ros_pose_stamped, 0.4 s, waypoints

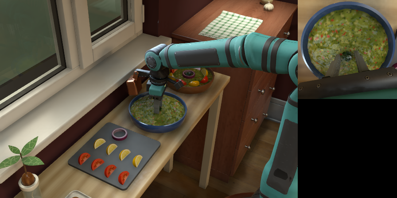R 576 -1 46, 0 0 -100, -46 89 0, 38. Camera -127 819 885, 54 -59 -60, -73 -68 0
pose: {position: {x: 0.5762, y: -0.0014, z: 0.0460}, orientation: {x: 0.235, y: -0.972, z: -0.001, w: 0.000}}
gripper: {position: 0.0379}

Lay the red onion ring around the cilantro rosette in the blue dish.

pose: {position: {x: 0.5765, y: -0.0010, z: 0.0598}, orientation: {x: 0.235, y: -0.972, z: -0.001, w: 0.000}}
gripper: {position: 0.0433}
